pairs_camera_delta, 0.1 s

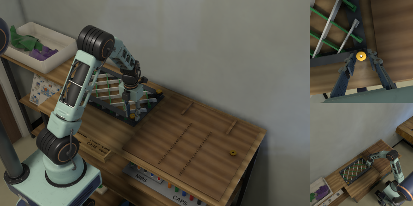R -106 55 1555, 0 73 68, 86 35 -37, 39. Base. Camera 1147, 0 -74 -67

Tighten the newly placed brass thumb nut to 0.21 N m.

position x=+0 y=+0 z=+0 rotation rx=-0.5 ry=+8.9 rz=+8.1 grip=-39 | base forward=+0 left=+0 turn_left=+0.0
